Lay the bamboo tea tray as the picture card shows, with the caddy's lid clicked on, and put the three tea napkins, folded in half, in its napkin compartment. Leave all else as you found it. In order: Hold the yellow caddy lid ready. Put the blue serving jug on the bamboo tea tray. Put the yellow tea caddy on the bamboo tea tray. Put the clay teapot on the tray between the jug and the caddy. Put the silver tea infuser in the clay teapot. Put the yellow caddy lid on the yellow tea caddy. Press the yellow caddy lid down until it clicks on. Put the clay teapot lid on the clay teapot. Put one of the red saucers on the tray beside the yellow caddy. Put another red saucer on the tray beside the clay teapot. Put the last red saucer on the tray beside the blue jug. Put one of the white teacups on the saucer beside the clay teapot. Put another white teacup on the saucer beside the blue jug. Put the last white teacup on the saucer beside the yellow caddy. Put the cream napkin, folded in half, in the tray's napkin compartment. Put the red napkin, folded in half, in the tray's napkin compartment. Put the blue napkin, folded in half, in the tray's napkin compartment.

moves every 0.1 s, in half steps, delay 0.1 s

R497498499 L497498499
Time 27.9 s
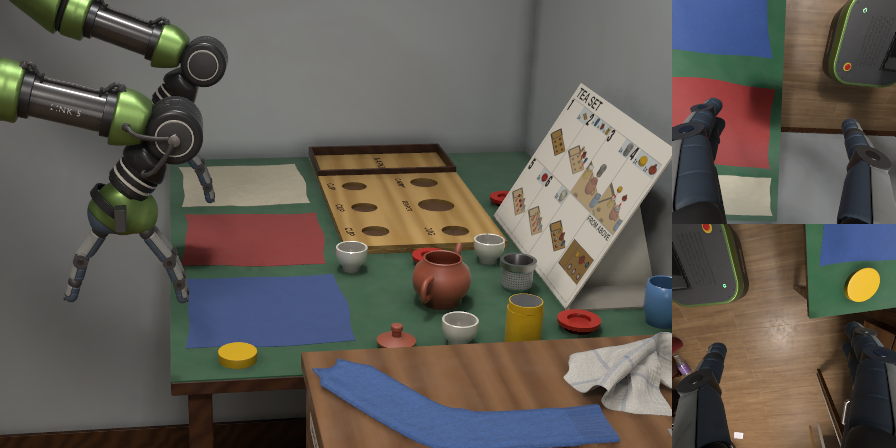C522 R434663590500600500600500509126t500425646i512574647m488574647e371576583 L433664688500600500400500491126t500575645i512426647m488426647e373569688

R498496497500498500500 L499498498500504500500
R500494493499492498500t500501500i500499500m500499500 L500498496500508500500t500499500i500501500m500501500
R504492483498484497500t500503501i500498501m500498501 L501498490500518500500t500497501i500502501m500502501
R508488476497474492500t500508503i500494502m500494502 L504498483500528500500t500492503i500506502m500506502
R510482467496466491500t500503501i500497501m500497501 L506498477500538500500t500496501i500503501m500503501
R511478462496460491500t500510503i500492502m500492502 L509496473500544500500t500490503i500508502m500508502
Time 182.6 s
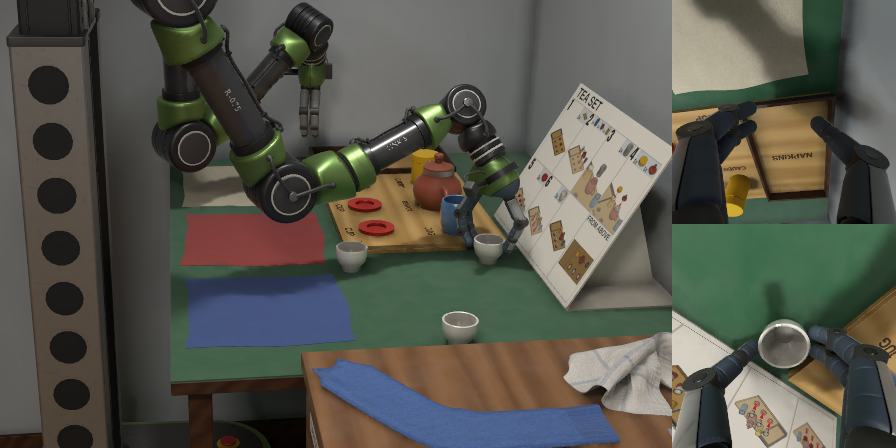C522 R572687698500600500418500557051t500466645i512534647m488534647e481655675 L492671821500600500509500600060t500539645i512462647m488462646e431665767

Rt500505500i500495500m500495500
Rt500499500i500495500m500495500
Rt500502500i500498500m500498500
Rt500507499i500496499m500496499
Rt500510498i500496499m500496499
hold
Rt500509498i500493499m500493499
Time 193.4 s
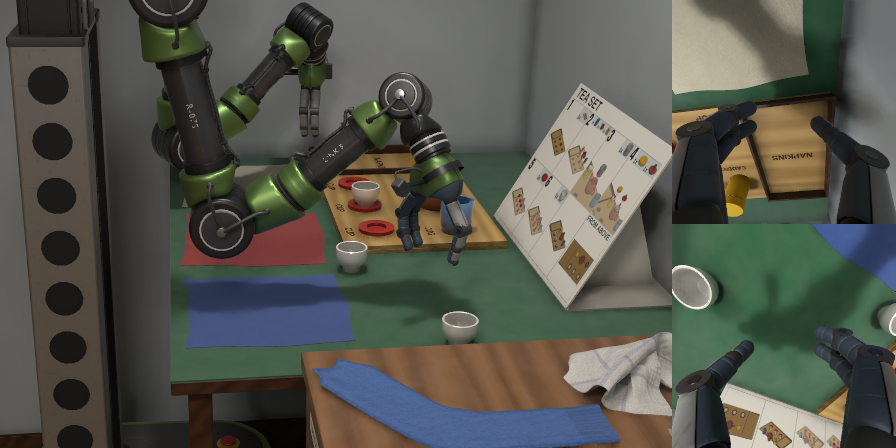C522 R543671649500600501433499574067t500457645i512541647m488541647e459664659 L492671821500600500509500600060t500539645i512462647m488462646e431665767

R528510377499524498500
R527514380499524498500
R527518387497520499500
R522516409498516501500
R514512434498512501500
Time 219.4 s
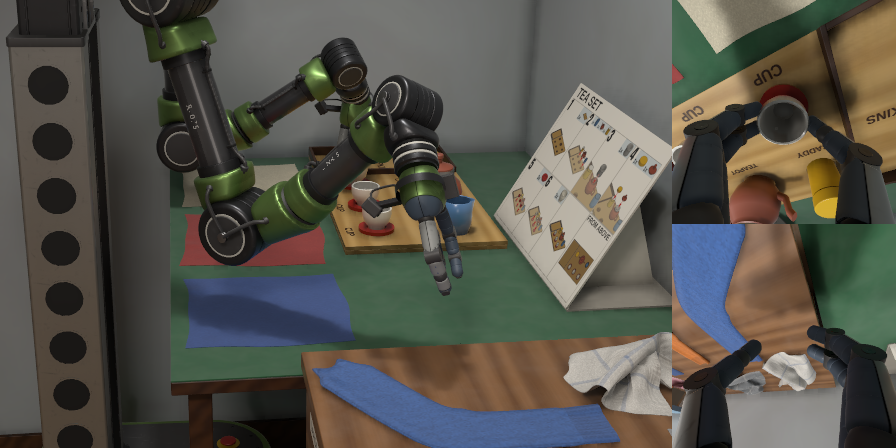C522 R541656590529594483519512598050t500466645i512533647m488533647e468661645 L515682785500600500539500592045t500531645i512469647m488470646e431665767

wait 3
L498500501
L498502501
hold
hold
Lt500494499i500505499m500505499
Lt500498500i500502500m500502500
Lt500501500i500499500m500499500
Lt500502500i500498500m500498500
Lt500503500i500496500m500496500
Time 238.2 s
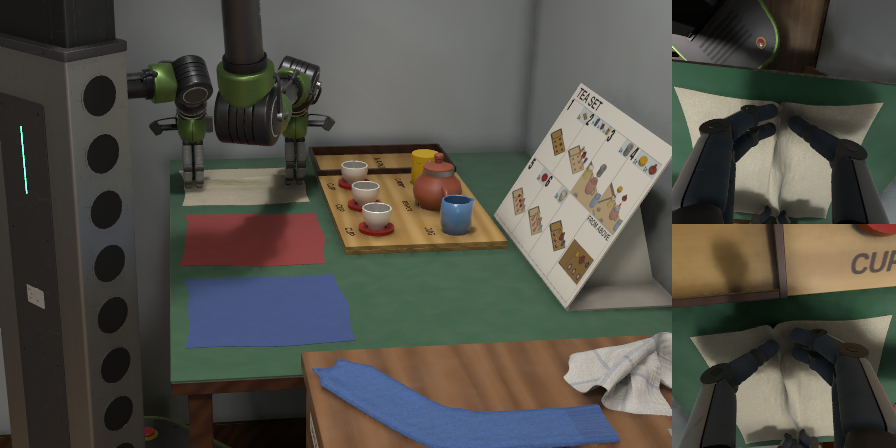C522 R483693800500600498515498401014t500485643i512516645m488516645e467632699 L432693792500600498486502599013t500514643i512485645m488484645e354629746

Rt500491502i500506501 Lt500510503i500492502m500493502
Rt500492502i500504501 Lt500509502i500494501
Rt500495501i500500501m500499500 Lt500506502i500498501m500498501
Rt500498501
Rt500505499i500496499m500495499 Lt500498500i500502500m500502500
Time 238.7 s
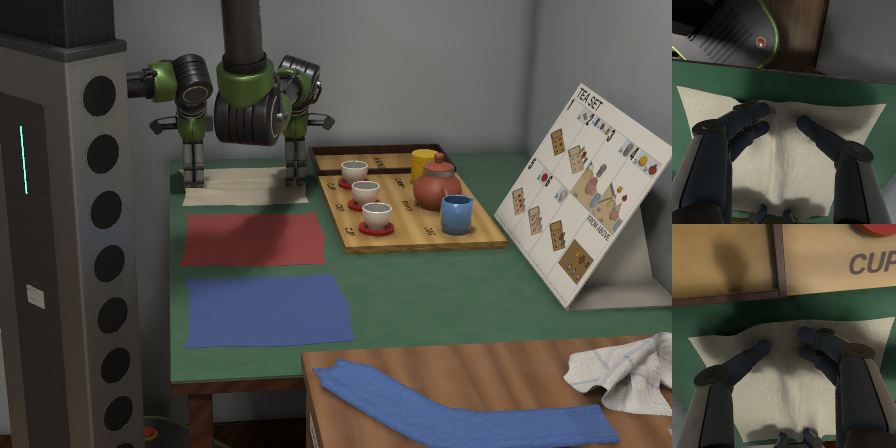C522 R483693800500600498515498401029t500477645i512523647m488522647e467632699 L432693792500600498486502599029t500523645i512476647m488477647e354629746

Rt500511497i500492498m500492498 Lt500492498i500507498m500507498
Rt500517494i500486496m500487496 Lt500485494i500513496m500513496
Rt500517493i500485495m500486495 Lt500478491i500517494m500517494
Rt500509497i500491497m500492497 Lt500486494i500512496m500512496
Rt500487505i500509503m500510503 Lt500496500i500504500m500504500
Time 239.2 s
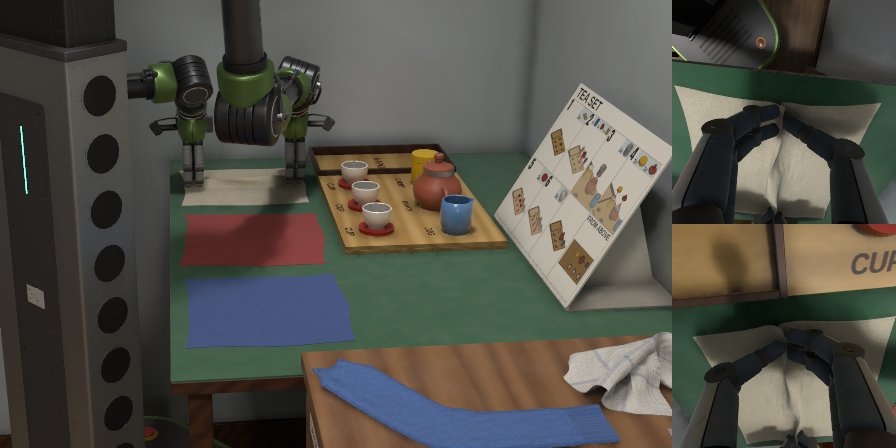C522 R483693800500600498515498401000t500494640i512510643m488509643e467632699 L432693792500600498486502599000t500506639i512490642m488490643e354629746

Rt500485507i500509505m500510505 Lt500503503i500499502m500501501
Ri500508504m500509504 Lt500504504i500497503m500500502
Rt500500501i500501501m500500501
Rt500510496i500493497m500492497 Lt500503502m500499501
Rt500516493i500488495m500487495 Li500498501
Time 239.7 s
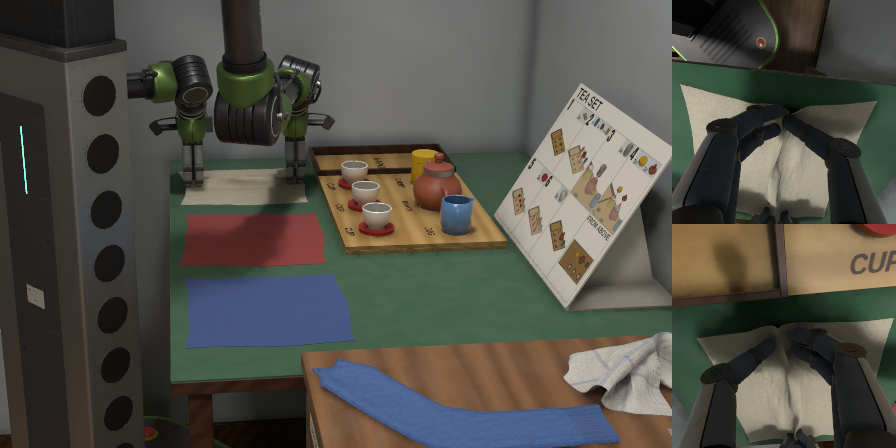C522 R483693800500600498515498401017t500483645i512516647m488517647e467632699 L432693792500600498486502599002t500509643i512490645m488490645e354629746

Rt500512495i500490496m500490496 Lt500502501m500498501
Rt500504499i500496499m500496499 Lt500503501i500497501
Rt500504499i500496499m500496499 Lm500498501
Lt500504502m500497502
Rt500511495i500490496m500491496 Lt500501501i500499501m500499501
Rt500512494i500489496m500490496 Lt500494498i500505499m500504499
Lt500487494i500511496m500510496
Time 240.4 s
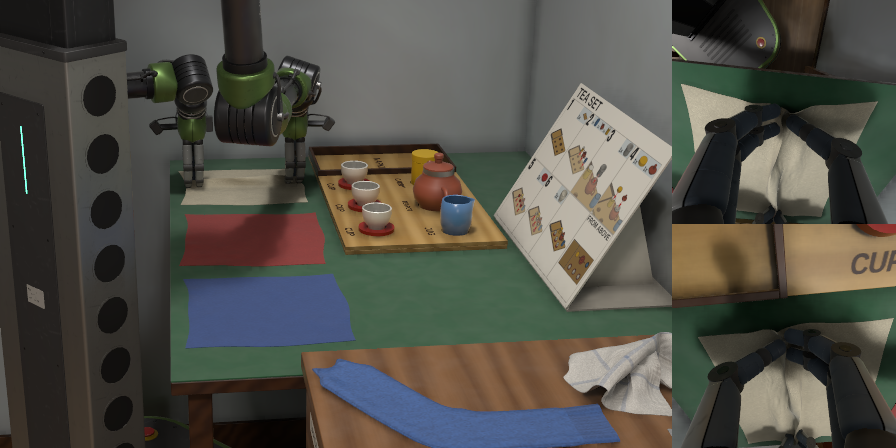C522 R483693800500600498515498401000t500494641i512509644m488508644e467632699 L432693792500600498486502599005t500511644i512488645m488490646e354629746

Rt500510495 Lt500487494i500511496m500510496
Rt500515492i500486494m500486494 Lt500487493i500511495m500512495
Rt500517491m500485494 Lt500488494i500510496
Ri500485493m500485493 Lt500483491i500514494m500515493
Rt500517490 Lt500482489i500515493m500516492
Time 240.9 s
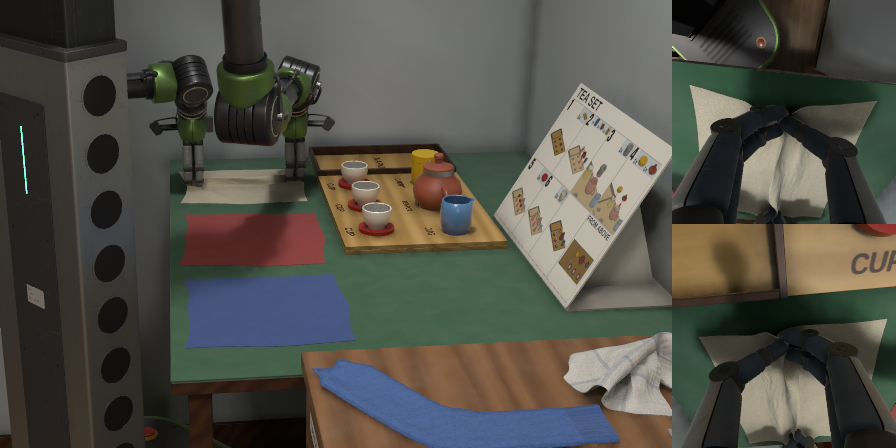C522 R483693800500600498515498401000t500495641i512507644m488507644e467632699 L432693792500600498486502599000t500504641i512494644m488494644e354629746

Rt500518490i500484493m500485493
Lt500482489m500516492
hold
Rm500484493
Ri500484492
hold
L499498498
R499494498m500484492 L499494498
R499488498 L499488498
R499474498 L499474498
R502462499 L499462498
R502452499 L499452498
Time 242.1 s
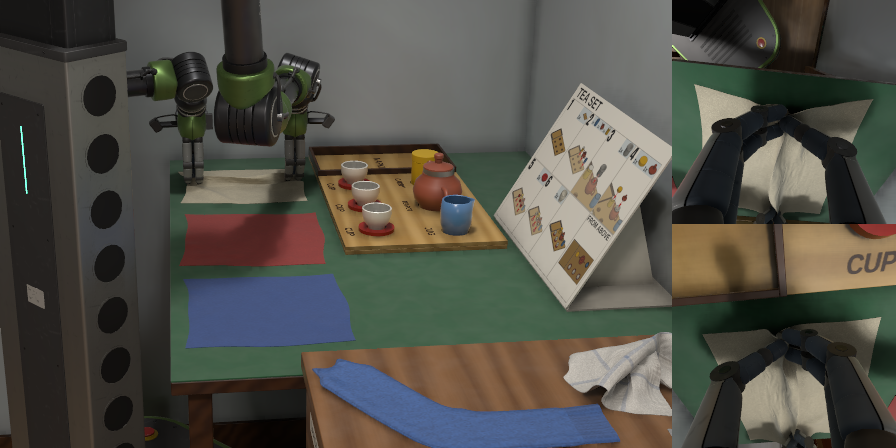C522 R483691800500600498515498401000t500495641i512507644m488507644e467632699 L432691792500600498486502599000t500504641i512494644m488494644e354629746

R501448497 L499448498
R499444498 L499446498502500499500
R499442498502500499500 L501444497
R499442498 L501442497503500501500
R499442498503500501500 L499442498
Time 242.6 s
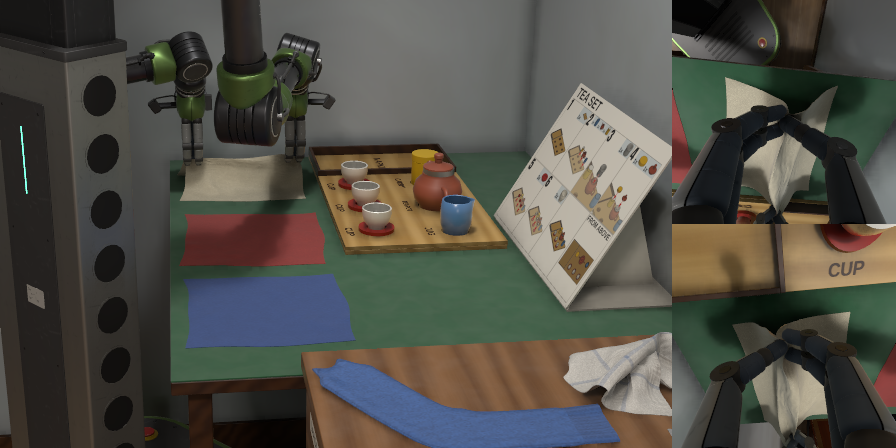C522 R483680800500600498515498401000t500495641i512507644m488507644e467632699 L432681792501600498486502599000t500504641i512494644m488494644e353629746

R499442498 L499442498
R502440499503500501500 L499442498503500501500
R503440501504500500500 L500440500506500501500
R504440502508500502500 L502440503508500502500
R507440510516500502500 L507438510516500502500
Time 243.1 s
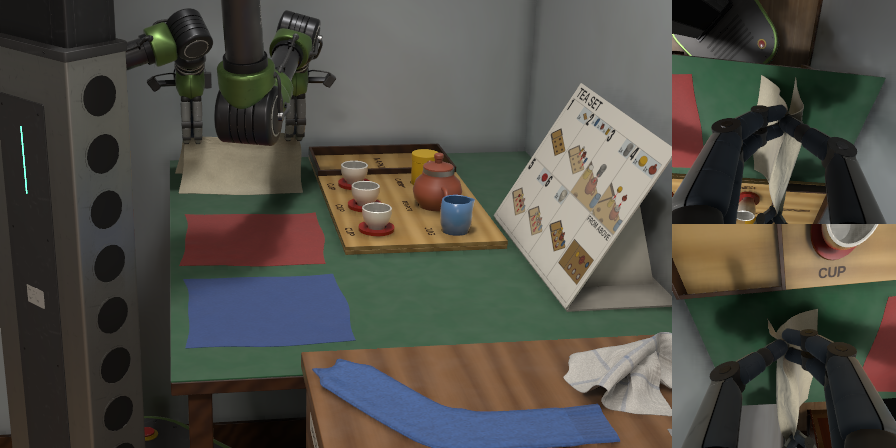C522 R483669800500600501515501401000t500495641i512507644m488507644e468632700 L432669792500600501486500599000t500504641i512494644m488494644e354629746

R510438515521500503500 L511438517522498505500
R512438523528500503500 L514440522529500505500
R515442524531500504500 L515442524531500504500
R511452521527500504500 L513452520527500504500
R510466515521500503500 L510464515521500503500
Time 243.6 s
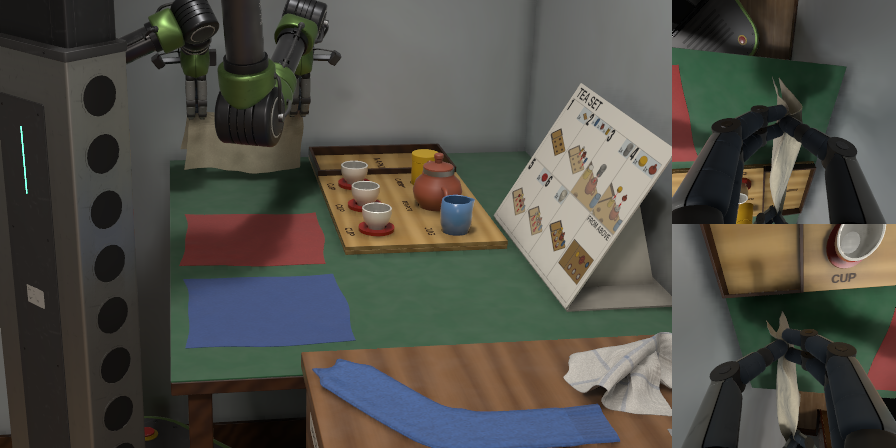C522 R485657804498599517514517402000t500495641i512507644m488507644e468632699 L434657796498599517486483598000t500504641i512494644m488494644e358631750

R505478508
hold
R500496500503500501500
R500498500
hold
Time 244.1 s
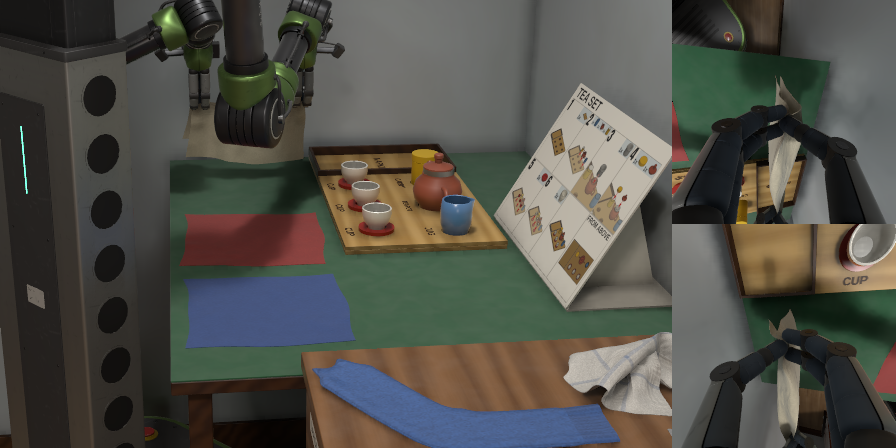C522 R486654806497597524514524404000t500495641i512507644m488507644e468632698 L435654798497597524486476596000t500504641i512494644m488494644e360631751

L499498498
hold
hold
L497498499
hold
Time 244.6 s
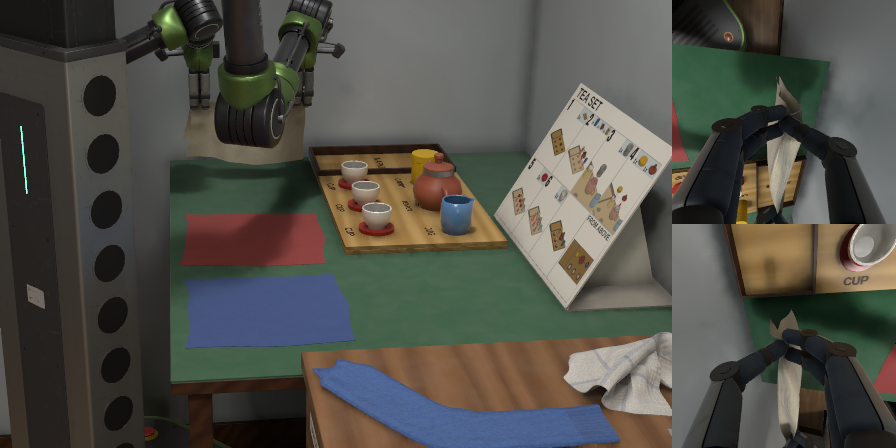C522 R486654806496597524514524404000t500495641i512507644m488507644e468632698 L435654798497597524486476596000t500504641i512494644m488494644e360631751

hold
hold
hold
hold
hold
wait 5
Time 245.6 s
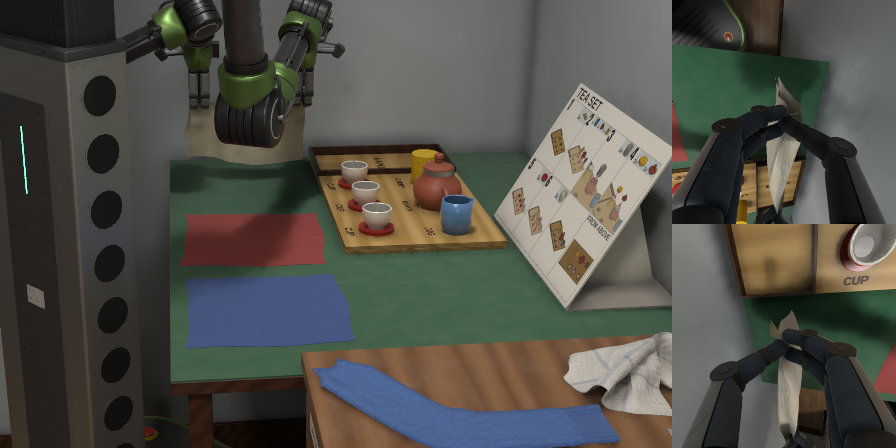C522 R486654806496597524514524404000t500495641i512506644m488507644e468632698 L435654798497597524486476596000t500504641i512494644m488494644e359631751

hold
hold
hold
hold
hold
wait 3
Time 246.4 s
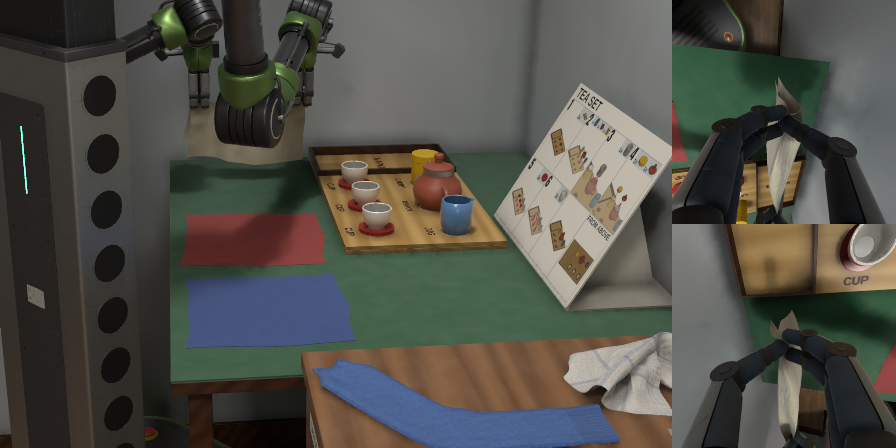C522 R486654806496597524514524404000t500495641i512506644m488507644e468632698 L435654798497597524486476596000t500504641i512494644m488494644e359631751

hold
hold
hold
hold
hold
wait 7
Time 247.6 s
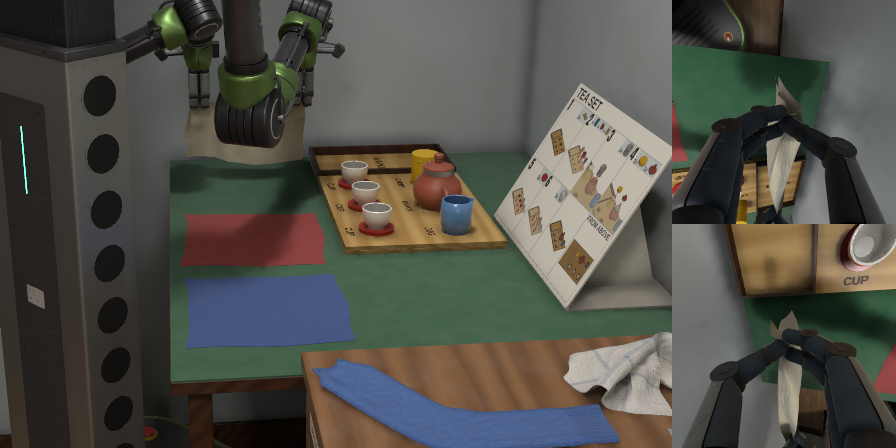C522 R486654806496597524514524404000t500495641i512506644m488507644e468632698 L435654798497597524486476596000t500504641i512494644m488494644e359631751

hold
hold
hold
hold
hold
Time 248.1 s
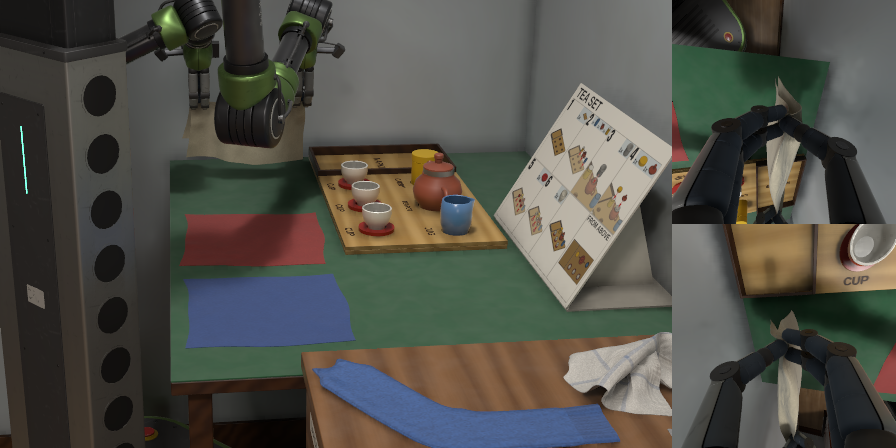C522 R486654806496597524514524404000t500495641i512506644m488507644e468632698 L435654798497597524486476596000t500504641i512494644m488494644e359631751

hold
hold
hold
hold
hold
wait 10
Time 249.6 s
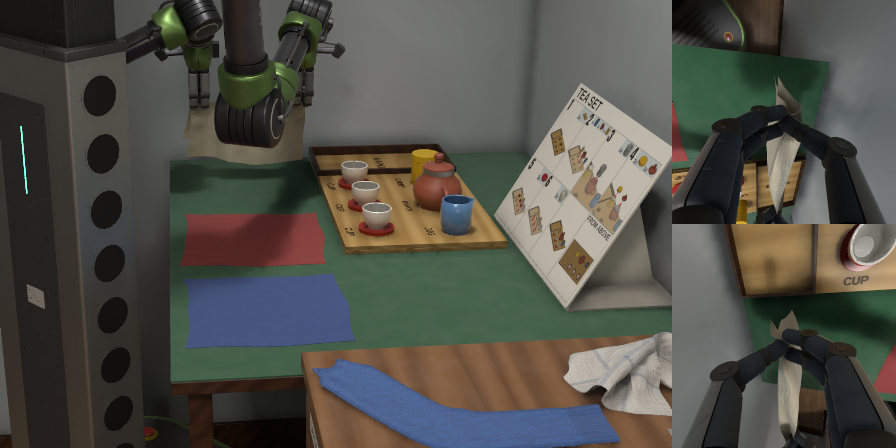C522 R486654806496597524514524404000t500495641i512506644m488507644e468632698 L435654798497597524486476596000t500504641i512494644m488494644e359631751

hold
hold
R509498503 L508498505503500501500
R521498510503500501500 L521498510
R543498522506500501500 L541498523506500501500
R562498534507500500500 L561498535506500501500
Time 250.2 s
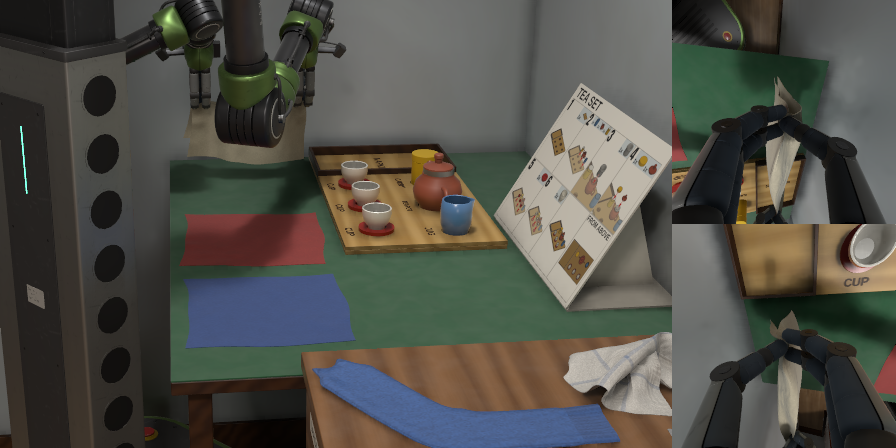C522 R487654807496597524514524404000t500495641i512506644m488507644e468632698 L436653799497597524486475596000t500504641i512494644m488494644e361631751

R577496541508502502500 L578496543508500502500
R584494546510502501500 L584496546510500501500
R587496546510502501500 L585496547510502501500
R586496544509502499500 L584496546510502501500
R585496543509500499500 L584496546
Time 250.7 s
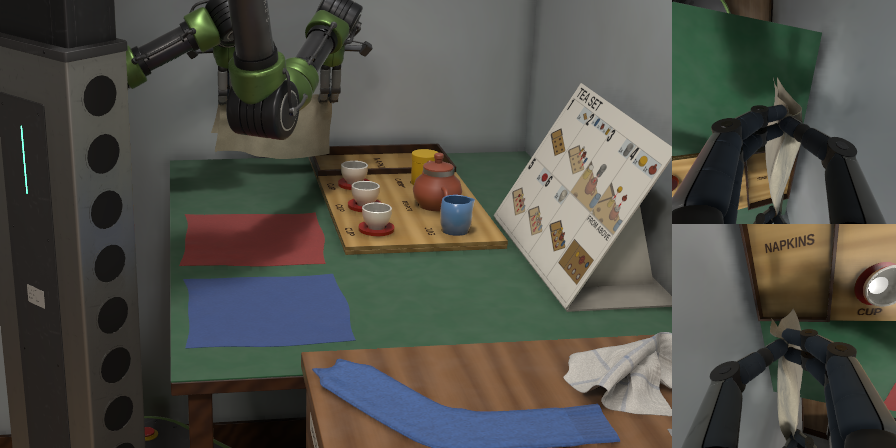C522 R502653815495596529513530405000t500495641i512506644m488507644e474630706 L450653807495596529486471595000t500504641i512494644m488494644e376633754

R585496543509500499500 L583498544507500500500
R585498543507500500500 L583498544507500500500
R584498541507502500500 L582498542509500499500
R583500539507502500500 L581498541507500500500
R582500538507502500500 L580500539507500500500
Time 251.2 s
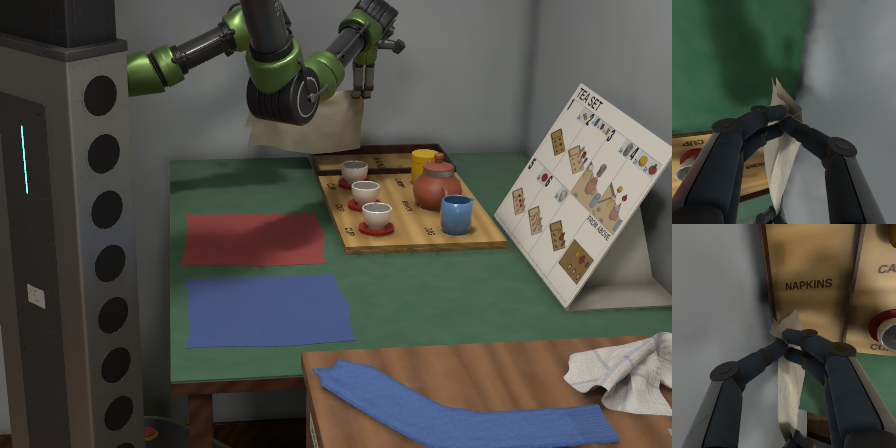C522 R519653824495594534513534407000t500495641i512506644m488506644e482626715 L467653817495594534487466593000t500504641i512494644m488494644e393632759

R580502536507500500500 L580502539507500500500
R579504537507500500500 L579506537
R579508537 L579510537506502498500
R576510537506500501500 L576512537506502498500
R577512534504500500500 L575514535
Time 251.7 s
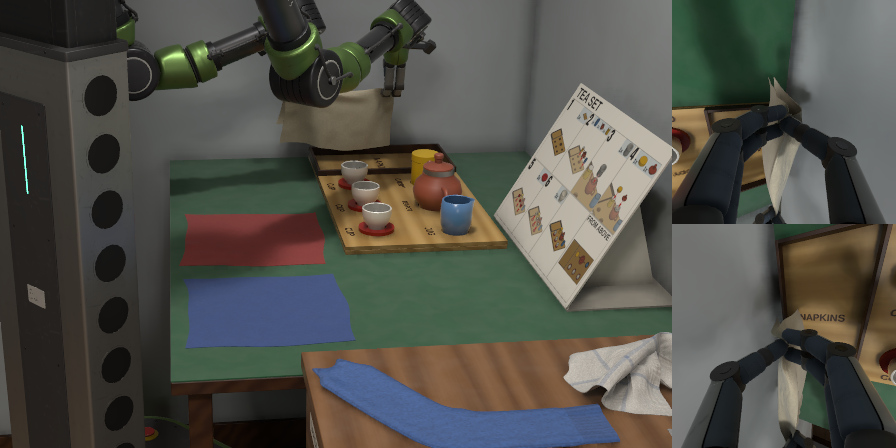C522 R535654832494592538513538409000t500495641i512506644m488506644e491620724 L484654825494592538487462592000t500504641i512494644m488494644e408629764

R574514533506500498500 L574514533504500500500
R573516532 L573516532504500500500
R567516530504500500500 L566516529504500500500
R555512522 L553514523
R539508516503502501500 L537510517
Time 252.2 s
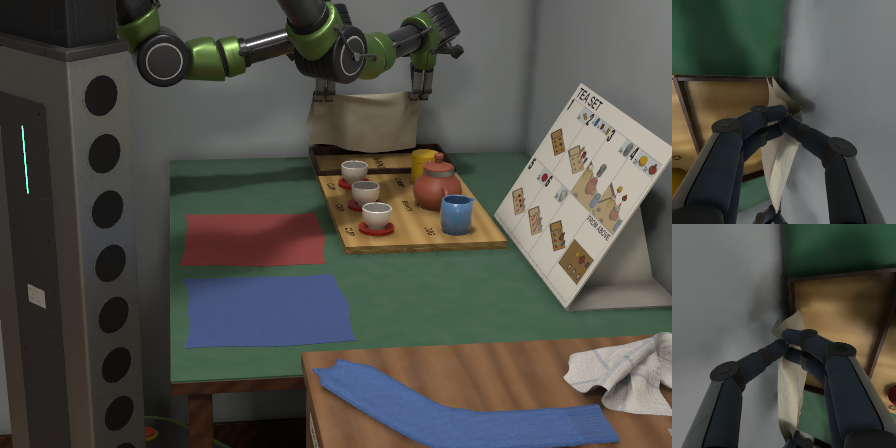C522 R550658839494591541513541410000t500495641i512506644m488506644e502611732 L499657832494591541488459590000t500504641i512494644m488494644e422623768

L520504509502500499500
R507498503
hold
hold
R499498498
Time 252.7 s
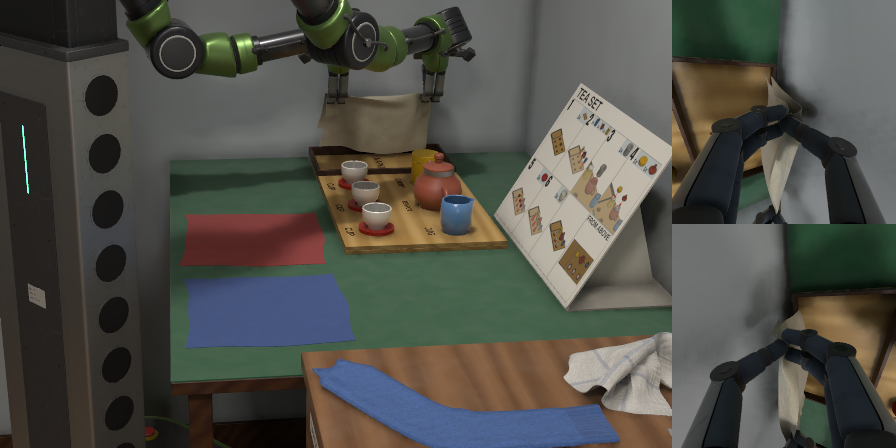C522 R555659841494591542512542410000t500495641i512506644m488506644e506606735 L504659834494591542488458590000t500504641i512494644m488494644e426620769

hold
hold
R497498499
R496496500 L496498500
hold
hold
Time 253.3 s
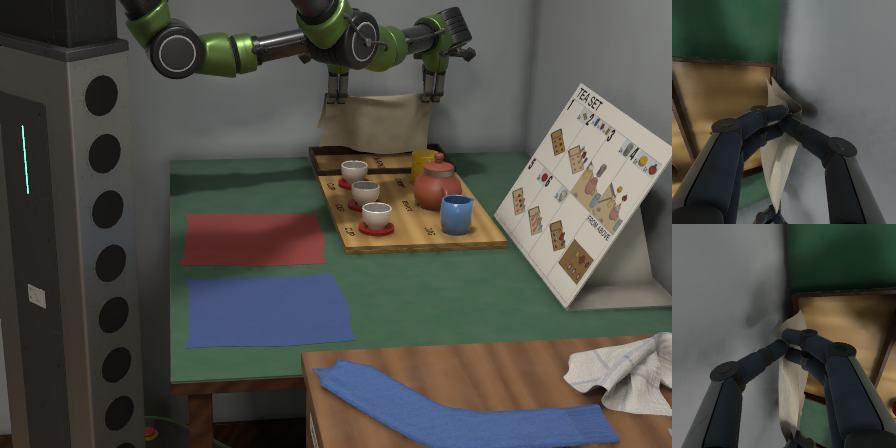C522 R555659841494591542512542410000t500495641i512506644m488506644e506606735 L504659834494591542488458590000t500504641i512494644m488494644e426620769

hold
R497498499
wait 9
R498502501503500501500 L498504501503500501500
R497506502504500500500 L498508504506500501500
R496516505510500501500 L498518504510500501500
R496522505513500501500 L498524504511500502500
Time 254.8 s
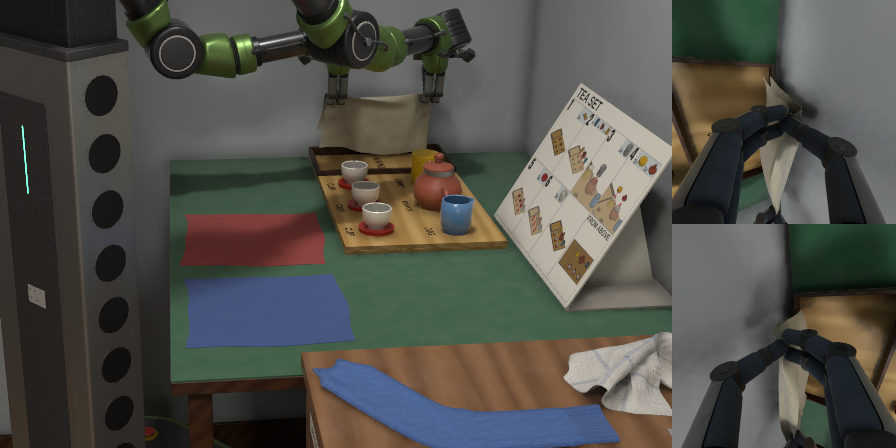C522 R555660842494590543512543411000t500495641i512506644m488506644e506606735 L504660835494590543488456589000t500504641i512494644m488494644e426620769

R497528499 L497530499510500501500
R498530494 L498530494
R500528481500500500500 L498528482500500500500
R501526473497500499500 L500528471494500499500
R503526465494500499500 L502526466
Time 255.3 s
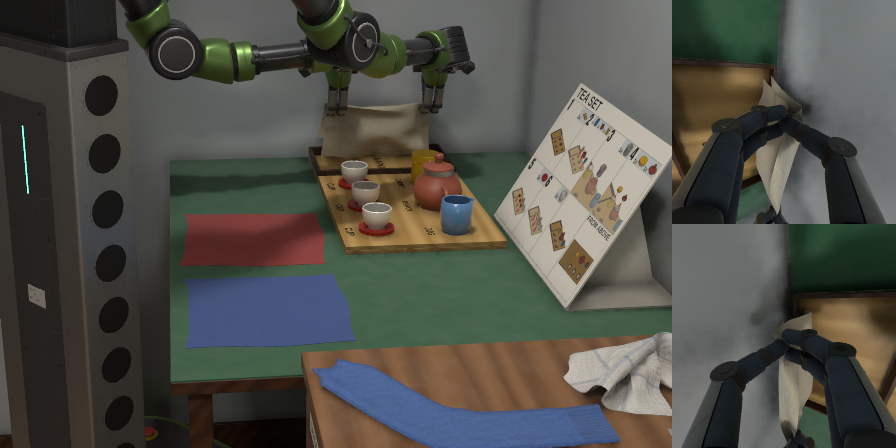C522 R555665841493588547512548413000t500495641i512506644m488506644e506607735 L504665834493588547488452587000t500504641i512494644m488494644e426620768

R502528463492500498500 L503528465492500498500
R502528463492500498500 L502528466492500498500
R502528466492500498500 L502530466490500499500
R503530467489500498500 L502530466490500499500
R502530466489500498500 L503530467489500498500
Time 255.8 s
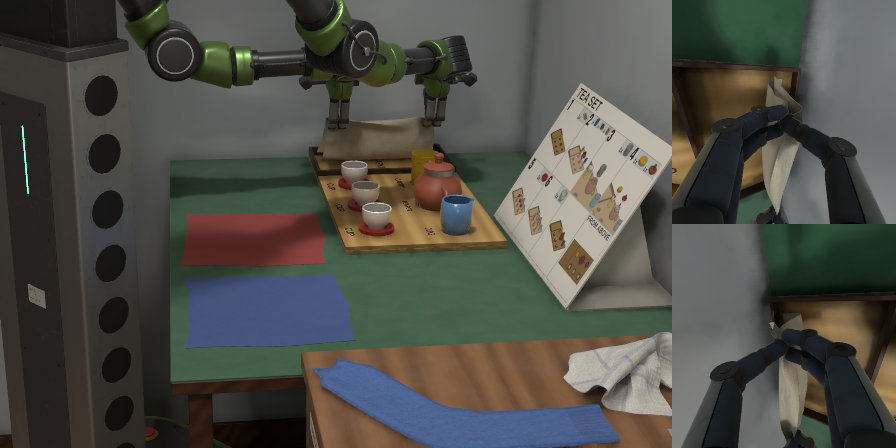C522 R556671834494590543512543411000t500495641i512506644m488506644e506609731 L505671827494590542488457590000t500504641i512494644m488494644e426620767

R503530467487500499500 L501530468489500498500
R503530467487500499500 L502530470487500499500
R502530470486500497500 L502532470486500497500
R500530471484500498500 L502532470484500498500
R500530471483500496500 L500532471483500496500
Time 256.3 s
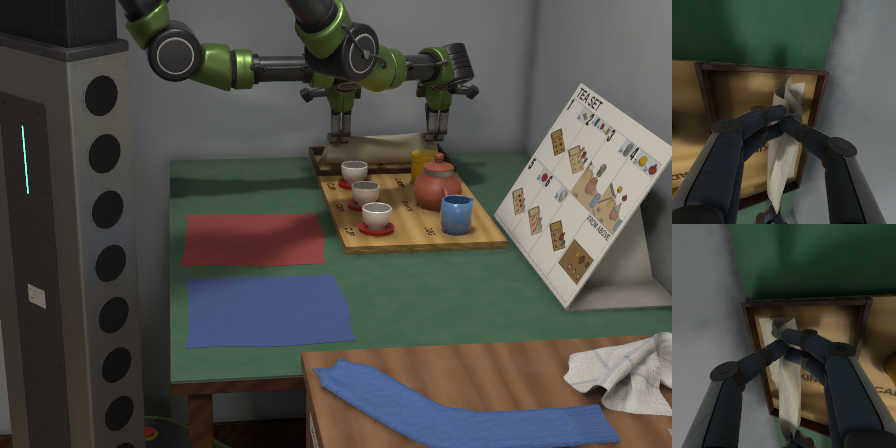C522 R557678828495594535513535407000t500495641i512506644m488506644e505610730 L506678821495594535487465593000t500504641i512494644m488494644e427620766

R501528473482500498500 L500530474482500498500
R500528474482500498500 L501528476482500498500
R501526476482500498500 L501528476482500498500
R500526478481500496500 L500526478482500498500
R500524481481500496500 L500524481481500496500
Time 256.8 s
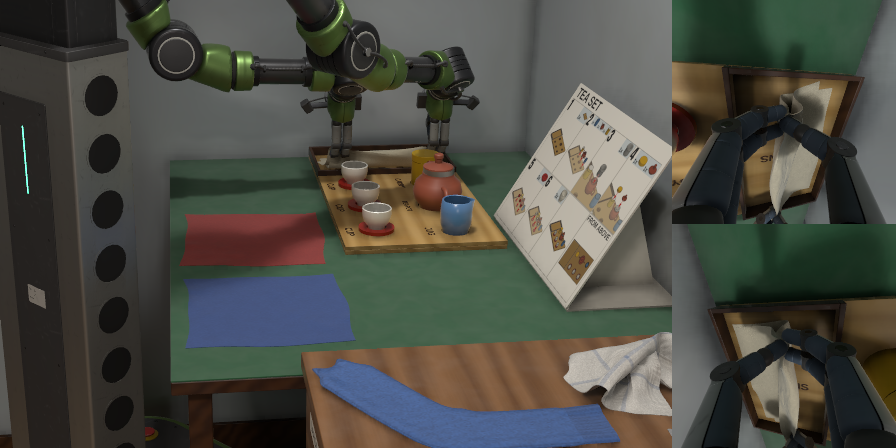C522 R558684823496597523513523404000t500495641i512506644m488506644e506609731 L506684815497597523487476596000t500504641i512494644m488494644e427620766

R497518485483500496500 L499518487483500496500
R498510489487500499500 L498512489487500499500
R498504494
Rt500518489 L498502497
L499500498497500499500
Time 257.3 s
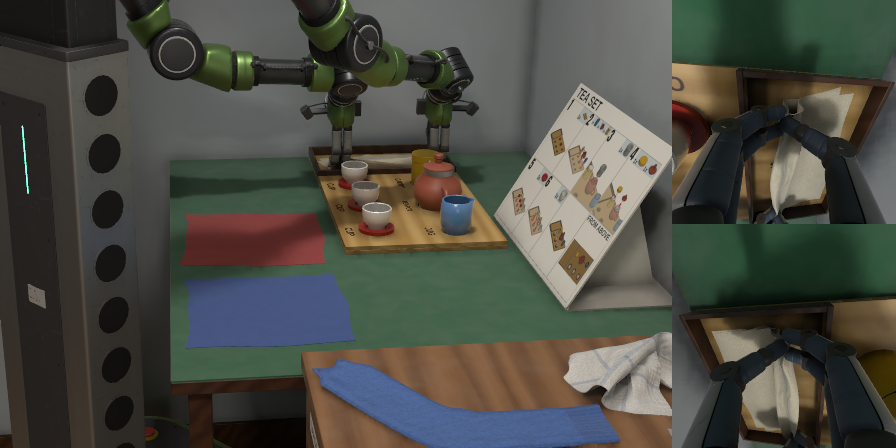C522 R558688820498599514513514402000t500495641i512506644m488506644e507607733 L507688813498599514487485598000t500504641i512494644m488494644e427620767

L497500499
hold
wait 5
Rt500516491i500486493m500486493 Lt500485491i500513494m500514493
Rt500507497i500493497m500493497 L497496499t500494498i500506498m500507498
R498496497t500494502i500504501m500504501 Lt500507503i500495502m500496502
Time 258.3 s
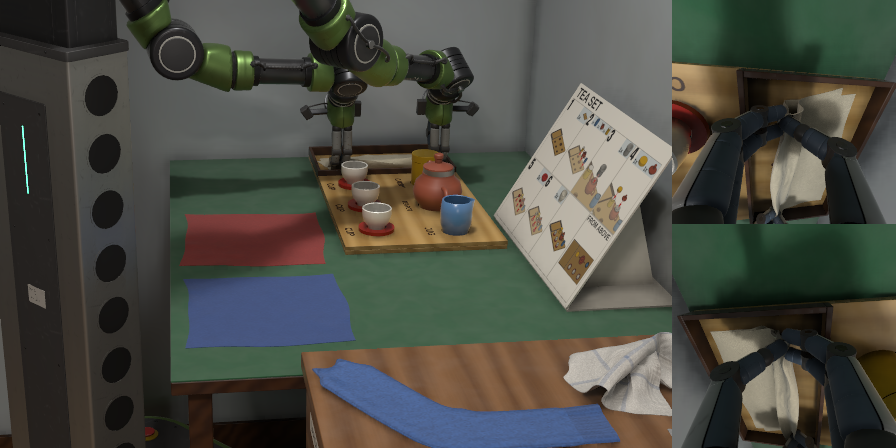C522 R558688820498599514513514402000t500495641i512506644m488506644e507607733 L507688813498599513487487598000t500504641i512494644m488494644e427620767

Rt500490504i500508502m500508502 Lt500511504i500492502m500492502
R498494497t500489504i500508502m500508502 L499496498t500512504i500491502m500491502
Lt500507502m500494501
Rt500498501i500502501m500502501 Li500498501m500498501
L497498499
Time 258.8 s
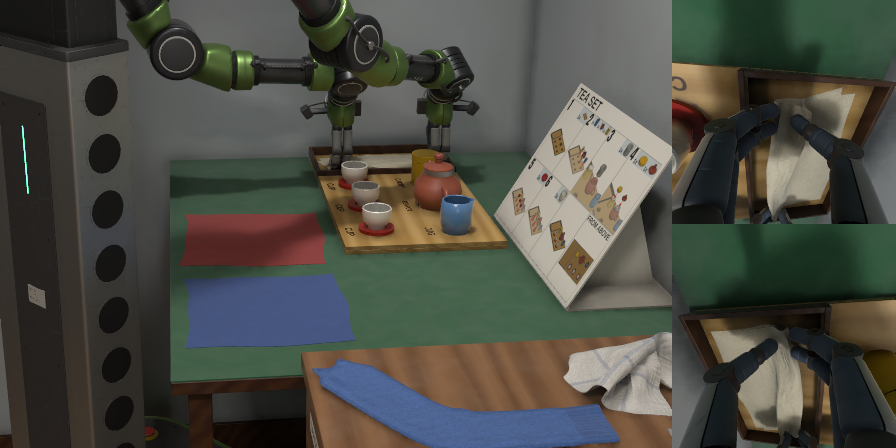C522 R558687820498599514513514402013t500484646i512514647m488514646e507607733 L507687813498599513487487598013t500516646i512486646m488485647e427620767

Rt500498500i500502500m500502500 L497498499t500502500i500498500m500498500
hold
Rm500502500 L497496499
hold
R496496498t500497500i500504500m500503500 Lt500503500i500497500m500497500
Rm500503500 Li500497500
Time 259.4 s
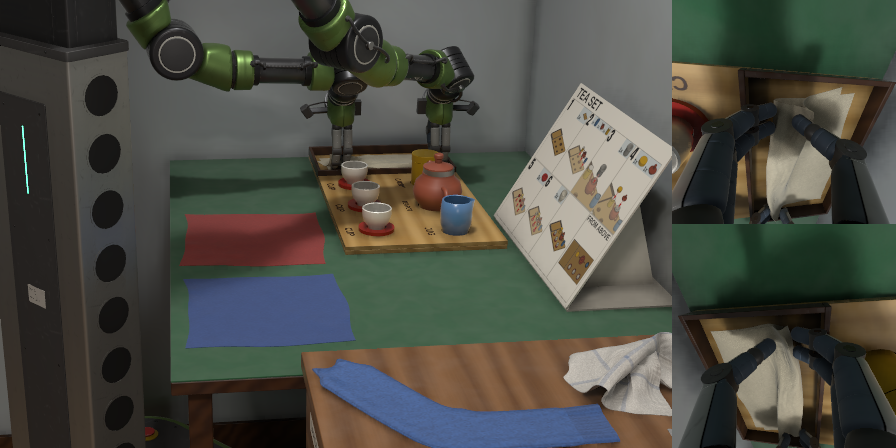C522 R558687820498599514513514402017t500482646i512516647m488517647e507607733 L507687812498599513487487598017t500518646i512484647m488483647e427620767

hold
R497496499i500501500
Rt500497500i500503500m500503500 Lt500503500i500497500m500497500
R497496499 L499496498
Ri500502500
R496496498
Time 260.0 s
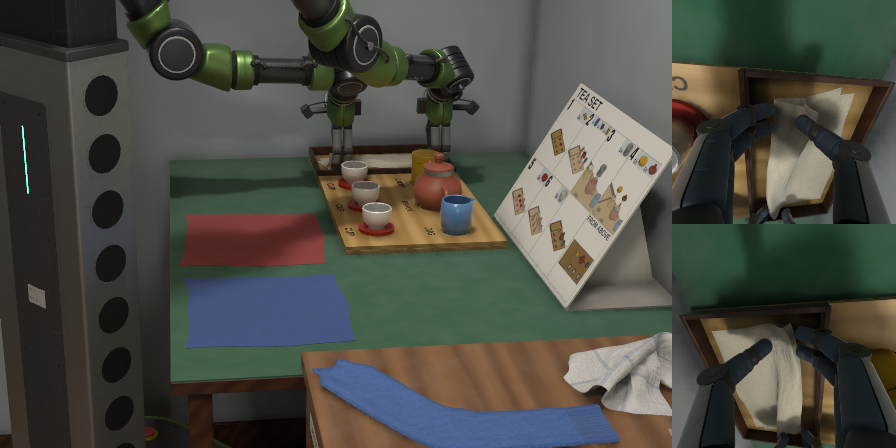C522 R558687820498599514513514402026t500478646i512521647m488521647e507607733 L507687812498599513487487598026t500522646i512479647m488479647e427620767

Rt500499500i500501500m500502500 Lt500501500i500498500m500498500
L497498499t500501500
Rm500501500 Li500499500m500499500
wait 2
R499494498 L496494500497500499500t500501500i500499500m500499500
R499492498t500499500i500501500 L496488500493500497500t500504500i500497500m500497500
R497488499 L494480502486500497500
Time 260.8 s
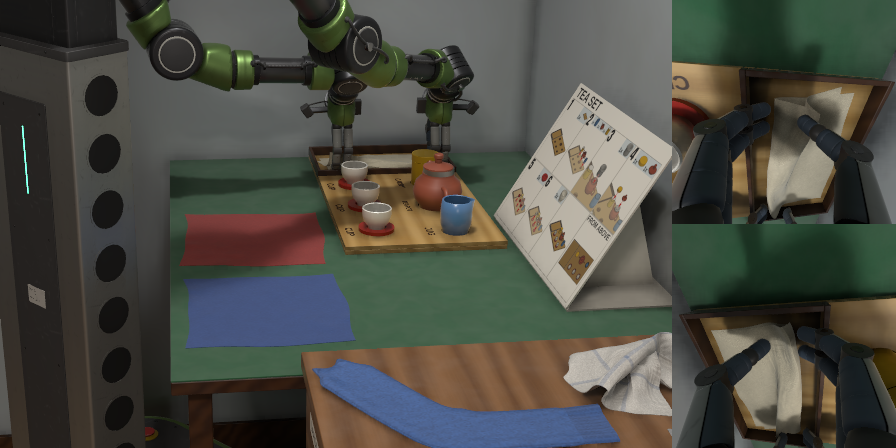C522 R558687820498599514513514402029t500476646i512523647m488523647e507608733 L507687812498599513487487598030t500524646i512477647m488477647e427620767

R497486499m500501500 L492474503479500497500i500497500m500497500
R497482499 L491476508473500496500t500503500i500497500m500497500
R496478498t500499500i500501500m500502500 L490484514472500497500t500503500i500496500m500496500
R496476498m500501500 L487494525471500495500t500503500
R497474499t500498500i500502500m500501500 L487498535472500497500t500503500i500497500m500497500
